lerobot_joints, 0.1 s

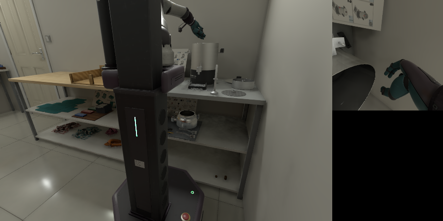R joints -26 55 -53 48 9 43 -40, 790 -73 1136, 13 -83 -54, 93 28 -22, 34, tips 15 23 125, 23 72 126, 6 71 125, -10 40 66, -21 39 60. Torso joints 663. Base. Camera -594 -298 1044, 86 35 -37, 37 -93 -2
{"j1.pos": -25.7, "j2.pos": 54.8, "j3.pos": -53.3, "j4.pos": 48.2, "j5.pos": 9.4, "j6.pos": 42.9, "j7.pos": -39.9, "grip.pos": 35, "thumb_x.pos": 14.9, "thumb_y.pos": 22.9, "thumb_z.pos": 124.5, "index_x.pos": 23.4, "index_y.pos": 71.8, "index_z.pos": 125.8, "middle_x.pos": 6.5, "middle_y.pos": 71.2, "middle_z.pos": 125.3, "ring_x.pos": -9.7, "ring_y.pos": 40.1, "ring_z.pos": 65.8, "little_x.pos": -21.3, "little_y.pos": 39.2, "little_z.pos": 59.6, "t1.pos": 663.2, "forward.pos": 0.0, "left.pos": 0.0, "turn_left.pos": 0.0}

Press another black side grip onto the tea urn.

{"j1.pos": -28.6, "j2.pos": 60.6, "j3.pos": -56.1, "j4.pos": 44.5, "j5.pos": 5.2, "j6.pos": 42.2, "j7.pos": -38.9, "grip.pos": 37, "thumb_x.pos": 15.0, "thumb_y.pos": 21.5, "thumb_z.pos": 124.8, "index_x.pos": 23.4, "index_y.pos": 72.7, "index_z.pos": 125.9, "middle_x.pos": 6.4, "middle_y.pos": 72.0, "middle_z.pos": 125.5, "ring_x.pos": -9.8, "ring_y.pos": 40.1, "ring_z.pos": 65.9, "little_x.pos": -21.6, "little_y.pos": 39.3, "little_z.pos": 59.0, "t1.pos": 663.2, "forward.pos": 0.0, "left.pos": 0.0, "turn_left.pos": 0.0}
